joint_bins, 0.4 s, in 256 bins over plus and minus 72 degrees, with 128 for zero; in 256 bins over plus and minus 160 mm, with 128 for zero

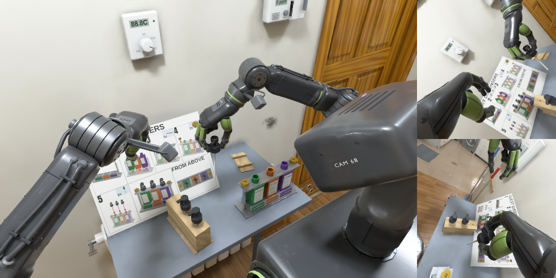R joints 98 26 -68 96 99 -77 4, 446 12 1190, 0 1 -100, 34 94 1, 24, tips 15 27 124, 24 67 125, 6 67 125, -11 43 56, -22 42 51. L joints 122 71 -81 123 88 -66 19, 443 222 1267, 43 1 -90, -73 58 -35, 31, tips 15 -24 124, 24 -70 125, 6 -70 125, -10 -40 66, -21 -39 60. Torso joints 453. Base. Camera -63 295 1625, 73 -37 -58, -48 -87 -4

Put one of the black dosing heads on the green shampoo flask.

120 146 141 129 155 109 80 25 128 128 128 128 128 128 128 128 128 128 128 128 128 128 128 128 128 128 128 128 128 128 84 128 128 128 128 128 128 128 128 128 128 128 128 128 128 128 129 128 128 128
